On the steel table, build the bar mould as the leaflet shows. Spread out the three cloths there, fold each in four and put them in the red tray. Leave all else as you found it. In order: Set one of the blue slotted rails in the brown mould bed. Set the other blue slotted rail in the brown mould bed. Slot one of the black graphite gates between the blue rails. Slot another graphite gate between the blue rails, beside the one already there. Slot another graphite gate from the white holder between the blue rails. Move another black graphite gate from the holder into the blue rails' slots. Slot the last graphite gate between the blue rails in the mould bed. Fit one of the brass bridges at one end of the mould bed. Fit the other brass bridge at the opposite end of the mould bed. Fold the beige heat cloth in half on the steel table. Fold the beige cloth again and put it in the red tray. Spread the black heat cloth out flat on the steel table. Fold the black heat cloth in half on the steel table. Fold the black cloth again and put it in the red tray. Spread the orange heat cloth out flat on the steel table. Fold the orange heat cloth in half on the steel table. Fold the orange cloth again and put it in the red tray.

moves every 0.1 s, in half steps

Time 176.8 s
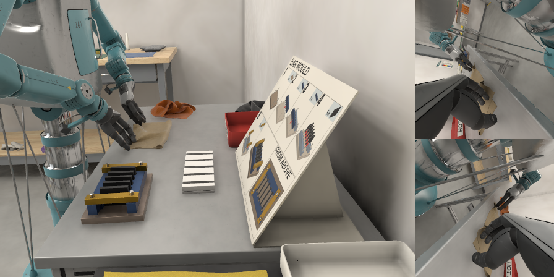C519 R433586498553585502497499600033t515523624i521572626m504571625e384511415 L432586560553585500498501600034t515477625i521427626m504430625e390527651

R502504483 L500508516i501503500
R502504483i501497500 L501508518i501505499
R502504483 L501506518504500501500
R502498485496500501500i501496499 L502502516i501507499
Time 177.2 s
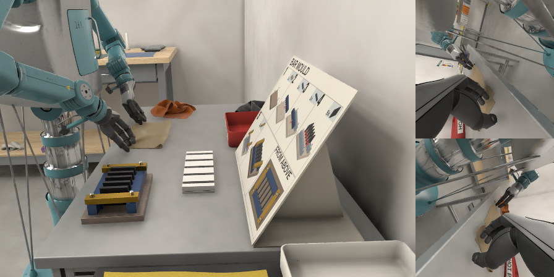C519 R433586495553585502498499600034t515523624i521573626m504571625e384509414 L432586562553585500498502600034t515477625i521426626m504430625e389526653

R503490489497500503500 L504492514503498503500i501507499e515486508
R509474495499500511500i500496499 L504476507503498512500e529482509
R513462503498500517500i500499500 L506462498501500518500i500502499
R514462505499500519500i500501501 L507462494501500518500i499498500
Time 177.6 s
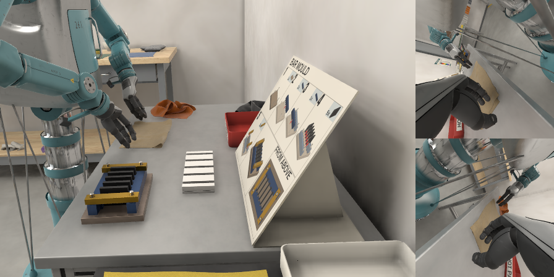C519 R435582494547588501498500600031t515523624i522568625m504571625e389504412 L432582564546589501497500600031t515477625i522433625m504430625e394522655

R509472502500500515500 L505472497500500515500
R504484501500500508500 L501484498i499497501
hold
Li500499500
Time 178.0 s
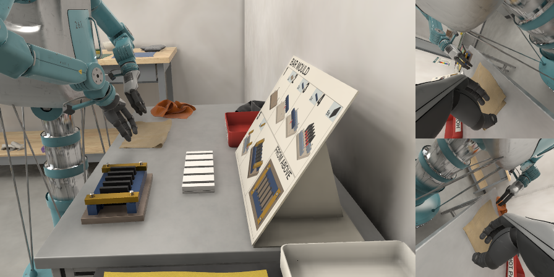C519 R436578494540592500498501600032t515523624i522570626m504571625e392502411 L433578563541591501497500600032t515477625i521430625m504430625e398520655

hold
L500500500501500502500
hold
hold
hold
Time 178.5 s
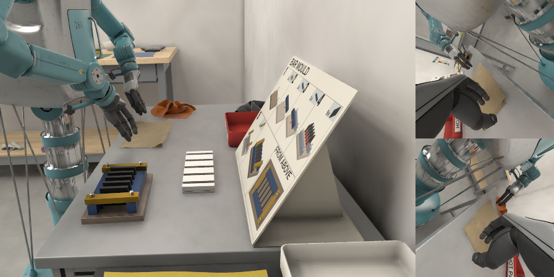C519 R436578494540592500498501600032t515523624i522570626m504571625e392502411 L433578563540592502497499600032t515477625i521430625m504430625e398520655

R505500505501500504500t500499500i499502500m500502500 L500500494499500502500t500502500i500498500m500498500
R513498511500500506500 L501500487499500504500
R526498520499500513500 L503498474501500510500
R536498528500500516500t500499500 L505498464500500515500
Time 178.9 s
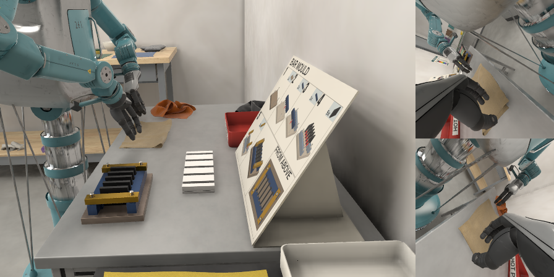C519 R438578496536593500498501600035t515522624i521572626m504572625e396504413 L433578561536593501497500600036t515478625i521428625m504428625e400522653

R546496533499500521500 L505498457499500519500
R550496538500500523500 L506500453499500521500
R551496542500500525500 L505500449499502521500
R547498545500500525500 L504500447499502521500
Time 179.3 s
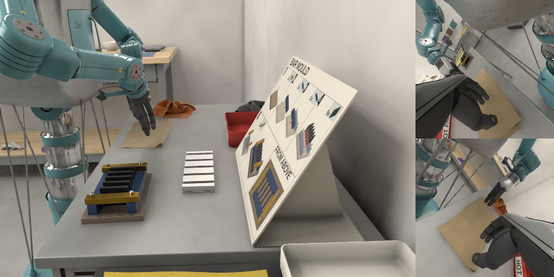C519 R449577505518598500498500600035t515521624i521572626m504572625e408509420 L433578549521598501498500600036t515479625i521428625m504428625e409525644

R538500550499500521500 L504502447499500519500
R529504552500500516500 L505504449499500519500
R519510555499500513500 L505508449498500517500
R512514559499500511500 L505512451498500515500
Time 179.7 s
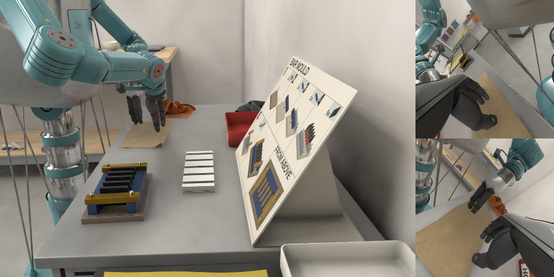C519 R454579517506600500497500600035t515521624i521572626m504572625e419515431 L434580538508600500498500600036t515479625i521428625m504428625e416528634

R507516558500502508500 L505514455499500513500
R504518555500502508500 L504514462499500511500
R504520545500500506500 L503516472500500506500
R503520534501500504500 L502518483499500504500
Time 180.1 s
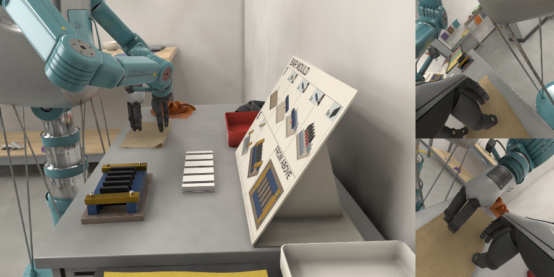C519 R455583527500600500498500600035t515521624i521572626m504572625e424520441 L434583531501600500498500600036t515479625i521428625m504428625e419530625

R501518520501500502500 L501518489
R499518511 L500516494
R499514504 L499512496
R499510502 L499508498
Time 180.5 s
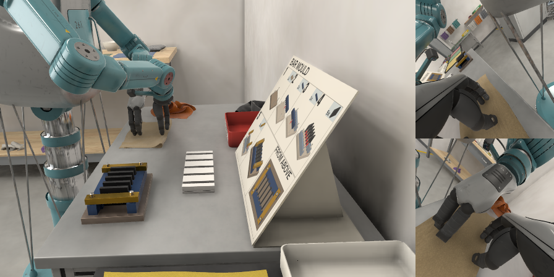C519 R455586530500600500498500600035t515521624i521572626m504572625e425522445 L434586530500600500498500600036t515479625i521428625m504428625e419531623

R501504502
hold
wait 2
R499502498 L500502500
R499504498 L500504500
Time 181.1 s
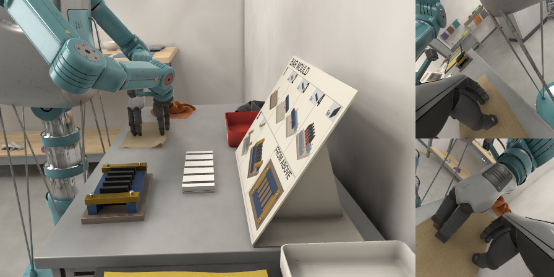C519 R455586530500600500498500600035t515521624i521572626m504572625e425522445 L434586530500600500498500600036t515479625i521428625m504428625e419531623

R500506500 L500504500
R500506500 L500504500
R500506500 L500506500
R500508500i501501500
hold
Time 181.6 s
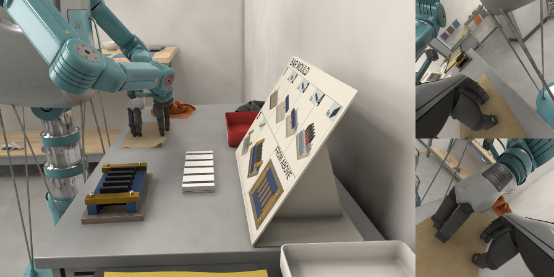C519 R455587530500600500498500600036t515521624i521571625m504572625e424523445 L434587530500600500498500600036t515479625i521428625m504428625e419532623

hold
Rt500503500i500497500m500497500 Lt501496500i500502500m500503500
Rt500505500i500495500m500495500 Lt500494500i500504500m500505500
R499506498i500495500 Li500504500m500505500
Rt500505500i500495500m500495500 Lt500494500i500504500m500505500
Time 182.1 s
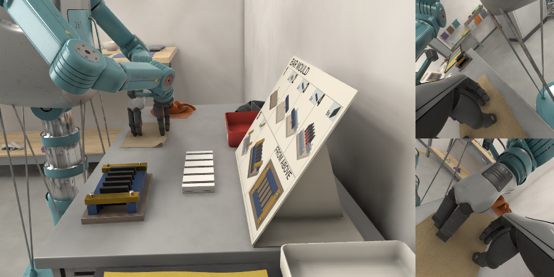C519 R455587530500600500498500600028t515524624i521567625m504568625e425523446 L434587530500600500498500600028t515475625i521431625m504432625e419532623

Rt500505500i500495500m500495500 Lt500494500i500504500m500505500
Rt500505500i500495500m500495500 Li500504500m500505500
Rt500505500i500495500m500495500 Lt501494500i500504500m500505500
Rt500505500i500494500m500495500 Lt501494500i500504500m500505500
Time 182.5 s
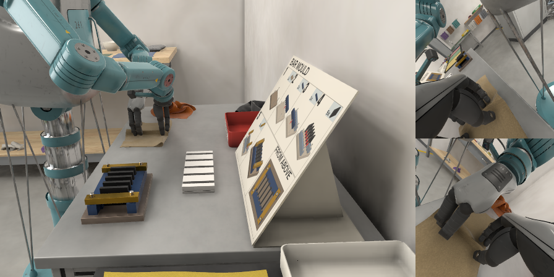C519 R455587530500600500498500600019t515528625i521562626m504562625e425523445 L434587530500600500498500600018t515470625i521436625m504438625e419532623

Rt500506500i500494500m500495500 Lt501494500i500504500m500505500
Rt500506500i500494500m500495500 Lt500494500i500505500m500506500
Rt500506500i500493500m500495500 Lt500494500i500505500m500506500
Rt500507500i500493500m500495500 Lt500494499i500505500m500506499
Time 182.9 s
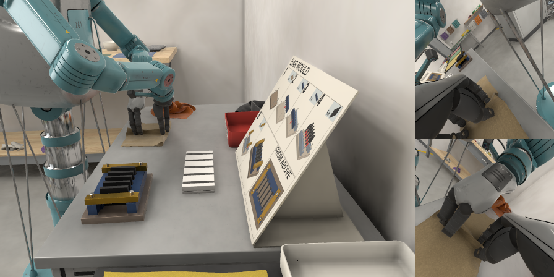C519 R455587530500600500498500600008t515532625i521555626m504556626e425523445 L434587530500600500498500600006t515464625i521442625m504445626e419532623

Rt500507500i500492499m500494500 Lt500493499i500505500m500506499
R499506498t500506499i500492498m500494500 Li500505500m500506500
Rt500503499m500494500 Lt500498500i500506500m500506500
Rt500507498i499497499m500498499 Lt501498499i500506499m501501499
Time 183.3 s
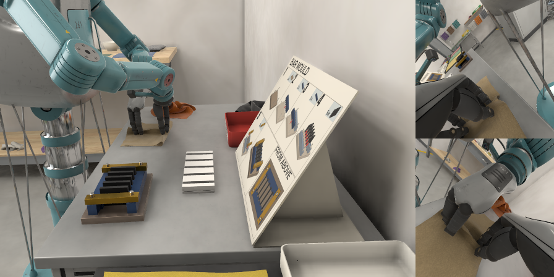C519 R455587530500600500498500600001t515534626i522550625m504550626e425523445 L434586529501600499498501600002t515464626i521446626m503448627e419532623

Rt501518494i498490496m500497497 Li500507499
Rt503530488i497483492m501493495 Lt501489497i500505498m501505498
R499508498t505537483i497477489m501490494 L499506502t502477492i499512495m501510496
Lt504466485i498518491m501514494
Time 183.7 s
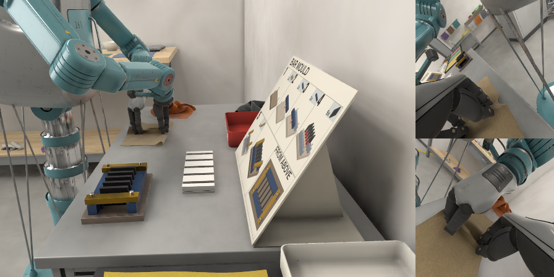C519 R455587530500600500498500600000t515537625i522549625m505551625e425523446 L435587530501600499498501600000t515463625i522449625m505449626e419532623

Lt504464482i497520489m501514493
Lm499513493
hold
L499508502t504465483
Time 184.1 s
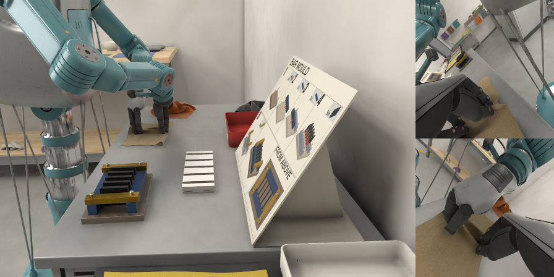C519 R455587530500600500498500600000t515537625i522550625m505551625e425523446 L435587530501600499498501600000t515462625i522449625m505450625e419532623

Li497520490
hold
hold
L498506501
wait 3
L499508502
hold
L499506502
hold
hold
R501504496 L498504501
R501500496 L498500501
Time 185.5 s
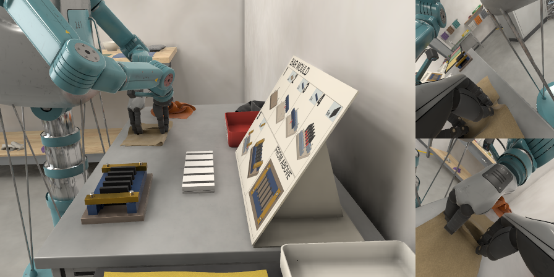C519 R455587530500600500498500600000t515538625i522550625m505551625e425523445 L435587530501600499498501600000t515462625i521450625m506450625e419532623

R503492497 L498492501502500501500
R503482497 L499484502
R504472499499500498500 L498474501
R504464499 L500466500500498500500
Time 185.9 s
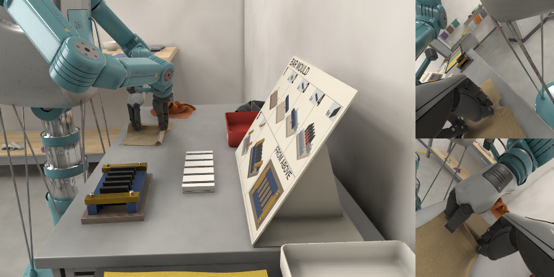C519 R455582530500600500498500600000t515539625i522550625m505549624e425521444 L434582530500600500498500600000t515462625i521449625m506451625e420531623

R504458499501500496500 L500456500
R504452499 L502452499501500498500
R506450500501500496500 L502452499501500496500
R506454500 L502458499
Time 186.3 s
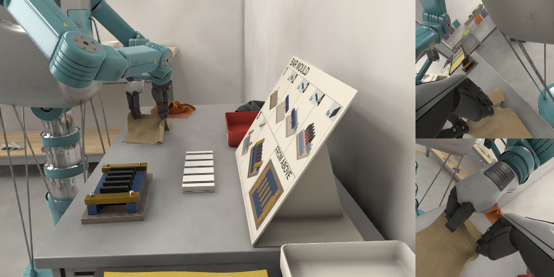C519 R456573530503600500498500600000t515539625i522550625m505548624e426518442 L435572530503600501498499600000t515462625i521449625m506451625e422529624

R504466501499500498500 L502468501499500498500
R502480499499500498500 L500480500
R502490499 L500490500
hold
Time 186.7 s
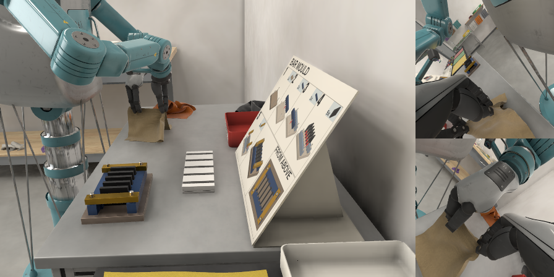C519 R456569530504600500498500600000t515539625i522550625m505548624e427517441 L435569530503600500498500600000t515462625i521449625m506451625e424527624

hold
R502500499
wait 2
R502494499 L500494500
R504486499499500498500 L500486500499500498500
R504472501 L502474499501500496500
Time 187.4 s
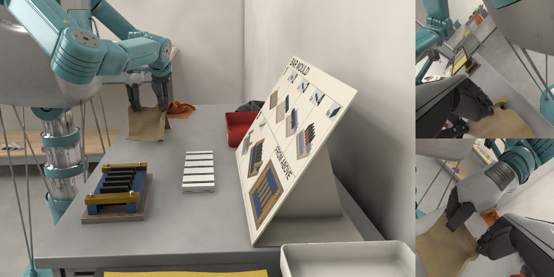C519 R456567530504600500498500600000t515539625i522550625m505548624e428516441 L436567530504600500498500600000t515462625i521449625m506451625e424527624

R506460500501500496500 L504462501501500496500
R510452499500500494500 L508452498501500496500
R514448498500500494500 L514450496500500494500
R524452496500500492500 L523452492500500492500
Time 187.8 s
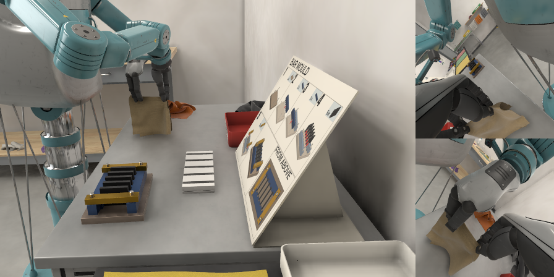C519 R458559530507600500498500600000t515539625i522550625m505548624e430513440 L437559530507600501498499600000t515462625i521449625m506451625e428524623

R537456490499500490500 L536456488499500490500
R550460485499500488500 L550460485499500488500
R559464480501500487500 L559466480501500487500
R565468479500500485500 L565468479500500485500
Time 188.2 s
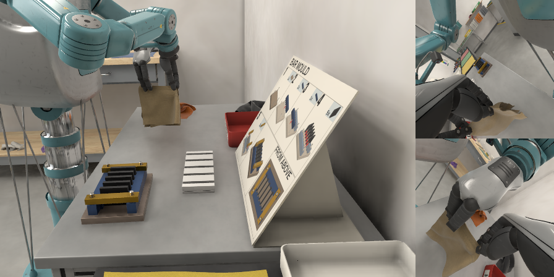C519 R468549527516599500498500600000t515539625i522550625m505548624e432508439 L447550526516599501498500600000t515462625i521449625m506451625e433519619

R566472476500500485500 L567472478500500485500
R569478478500500485500 L569478478500500485500
R570484477500500485500 L570484477500500485500
R572490476500500485500 L572490476500500485500
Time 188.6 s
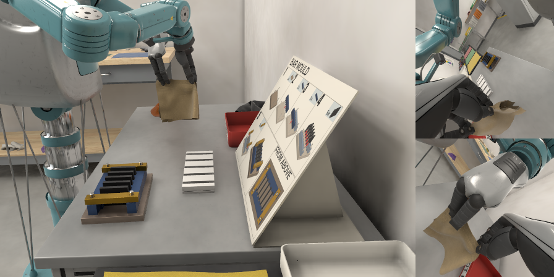C519 R483544522526597500498500600000t515539625i522550626m505547623e434505439 L462545522526597501498500600000t515462625i521449625m506451625e438514613

R572494476500500485500 L572494476500500484500
R574498476500500485500 L572496476500500484500
R574498476500500484500e511490510 L574498476500500485500
R575498478500500484500e513490511 L574498476500500485500
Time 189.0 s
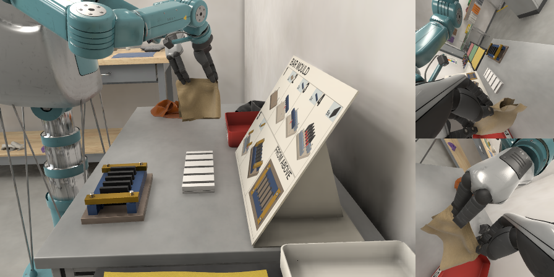C519 R499543517536593501498500600000t515539625i522550626m505547623e436503441 L478544517535593501498499600000t515462625i521449625m506450625e442510607

R572500476500500485500 L572498476500500484500
R567500478501500487500 L567500480498500486500
R559498482501500487500 L559498482499500488500
R544500486499500490500 L542498487499500490500
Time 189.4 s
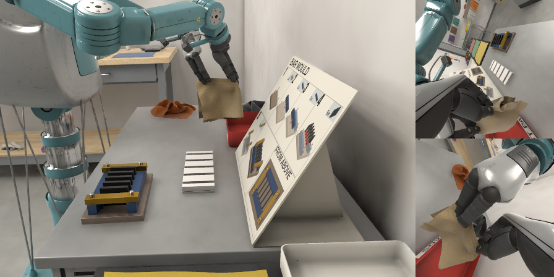C519 R513543512544590501497500600000t515539625i522550626m505547623e439502445 L493543512544590501498500600000t515461625i521449625m506450626e444507600

R527500491500500492500 L527500491
R514500496 L511500495501498496500
hold
hold
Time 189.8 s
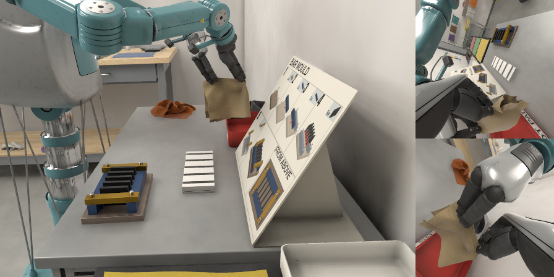C519 R517543511547588501497500600000t515539625i522550626m505547623e440502446 L496543511547588502497499600000t515461625i521449625m506450626e444506598

hold
L498502501
hold
hold
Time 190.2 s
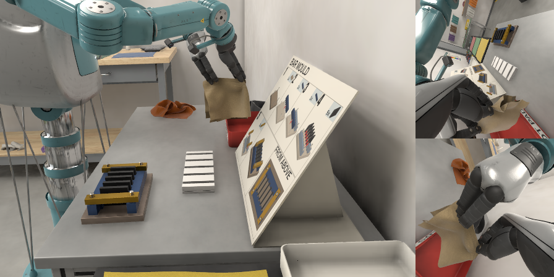C519 R517543511547588501497500600000t515539625i522550626m505547623e440502446 L497543511547588502497499600000t515461625i521449625m506450626e444507598

L498500501
hold
hold
hold
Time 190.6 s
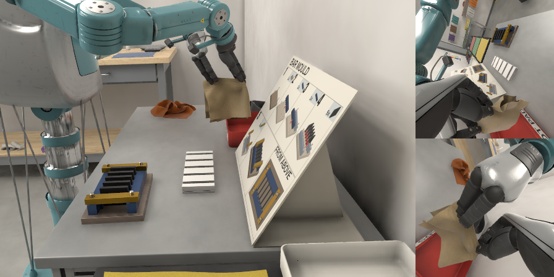C519 R517543511547588501497500600000t515539625i522550626m505547623e440502446 L497543511547588502497499600000t515461625i521449625m506450626e444507598

hold
hold
hold
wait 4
B504498500
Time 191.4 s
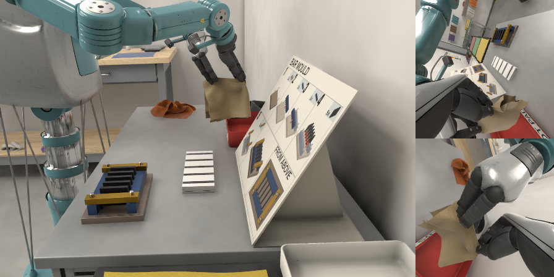C519 R517543511547588501497500600000t515539625i522550626m505547623e440502446 L497543511547588502497499600000t515461625i521449625m506450626e444507598

B516494500
B530488500
B539485499
B538485499
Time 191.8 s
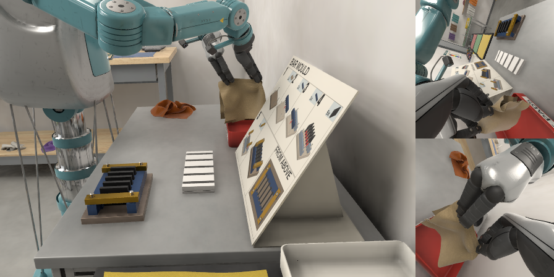C519 R531543506547588501498500600000t515539625i522550626m505547623e451502442 L510543506547588502498499600000t515461625i521449625m506450626e455507594

B529489500
B513495500
hold
hold
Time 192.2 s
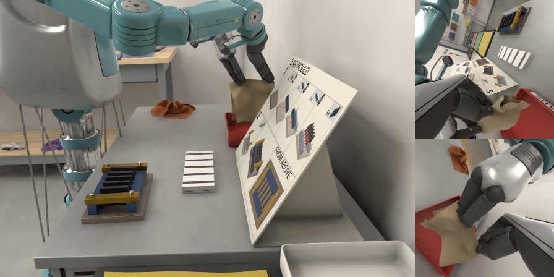C519 R536542504547588501498500600000t515539625i522550626m505547623e459502439 L515543504547588502498499600000t515461625i521449625m506450626e463506591

hold
hold
hold
hold
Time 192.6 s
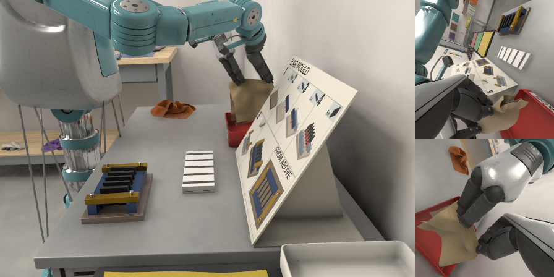C519 R535543504547588501498500600000t515539625i522550626m505547623e458502439 L515543504547588502498499600000t515461625i521449625m506450626e463507591

L498500501
R500500500 L500500500
hold
hold
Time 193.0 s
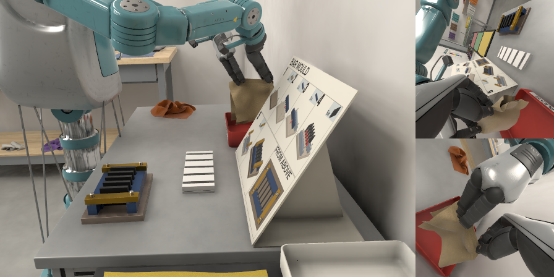C519 R535542504547588501498500600000t515539625i522550626m505547623e459502439 L515543504547588502498499600000t515461625i521449625m506450626e463506591

hold
hold
hold
hold
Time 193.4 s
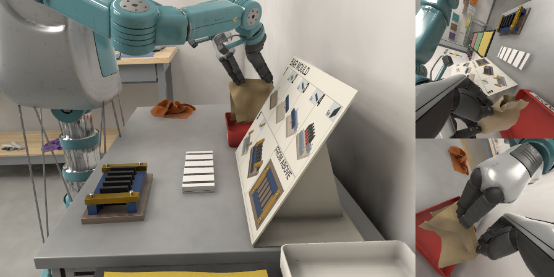C519 R535542504547588501498500600000t515539625i522550626m505547623e459502439 L515543504547588502498499600000t515461625i521449625m506450626e463506591

hold
hold
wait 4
R504508499 L502506499
R508516500 L506514500499500498500
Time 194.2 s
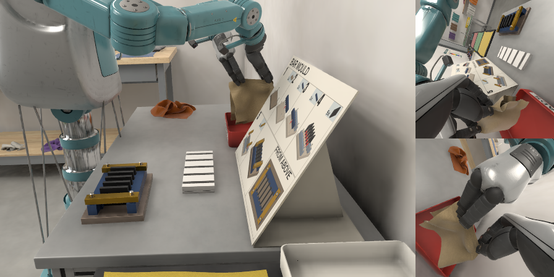C519 R535543504547588501498500600000t515539625i522550626m505547623e459502439 L516543504547588502498499600000t515461625i521449625m506450626e463507591

R515528500499500498500 L512526499
R517536502501500496500 L517536502499500496500
R519546501501500496500 L519542501
R519548503499500496500 L518546505501500496500
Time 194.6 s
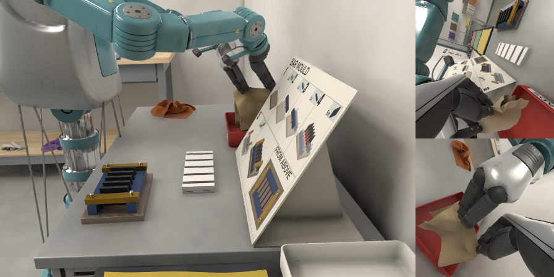C519 R539550504549587501498500600000t515539625i522550626m505547623e459505442 L519550504549587501498500600000t515461625i521449625m506450626e462509590

R515546510499500496500 L513546509
R508544514 L506544515499500498500
R504540522 L502542522
R501536527 L500538529
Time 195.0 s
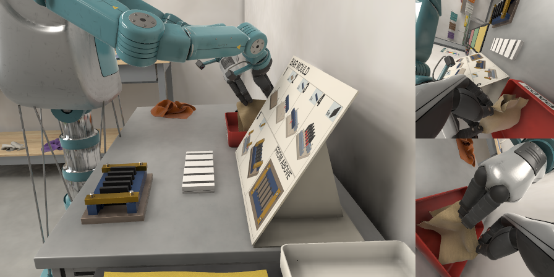C519 R541558507550587501498500600000t515539624i522550626m505547623e459509448 L521558506550587501498500600000t515461625i521449625m506450626e460512590

R500534531 L499534534
R501534533 L497532534
R501532533 L499532534
R499532534 L499532534
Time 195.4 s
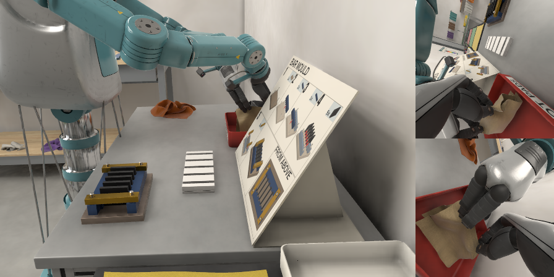C519 R541566514550587501498500600000t515539624i522550626m505547623e460512454 L521566514550587501498500600000t515461625i521449625m506450626e458516595

R499530534 L499532535
R501530533 L497530536
R501530533 L497530534
R501530533 L498528532
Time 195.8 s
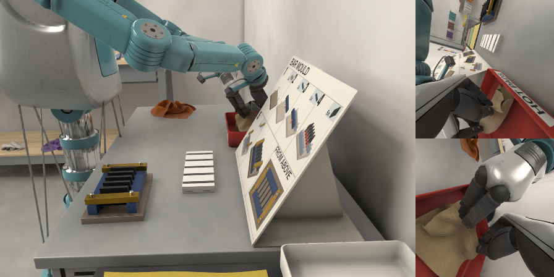C519 R540572520550587501498500600000t515540624i522550626m505547623e460514462 L521572520550587501498500600000t515461625i521449625m506450626e456518600

R500528531 L498530532
R500528529 L498530532
R500528529 L500528529
R501528527 L499526527
